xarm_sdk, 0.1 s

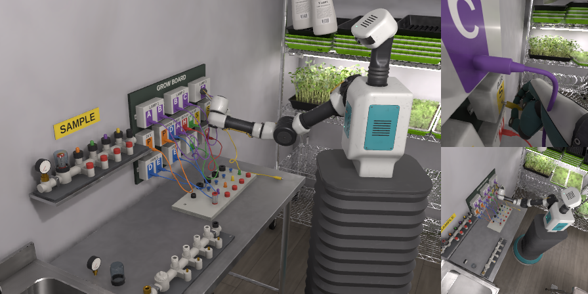R 565 -567 202, 43 -42 -80, -55 -83 14, 1, tips 15 35 106, 19 55 108, 6 45 62, -10 44 56, -22 42 51. Base. Camera 400 1496 975, 6 -91 -40, -100 -7 0
arm.set_servo_cartesian([565.4, -566.8, 201.9, 170.2, -35.3, -27.7])
arm.set_gripper_position(5)
arm.move_thumb(14.8, 34.5, 105.9)
arm.move_index(18.7, 55.3, 108.0)
arm.move_middle(6.4, 44.8, 62.3)
arm.move_ring(-10.3, 43.6, 55.7)
arm.move_little(-22.1, 41.7, 50.7)
base.move(0.0, 0.0, 0.0)

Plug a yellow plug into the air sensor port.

arm.set_servo_cartesian([567.9, -565.8, 204.2, 170.2, -35.3, -27.7])
arm.set_gripper_position(0)
arm.move_thumb(19.3, 54.5, 95.0)
arm.move_index(23.8, 35.3, 91.5)
arm.move_middle(6.4, 44.8, 62.4)
arm.move_ring(-10.2, 43.5, 55.0)
arm.move_little(-21.7, 42.0, 50.5)
base.move(0.2, 0.0, 0.0)
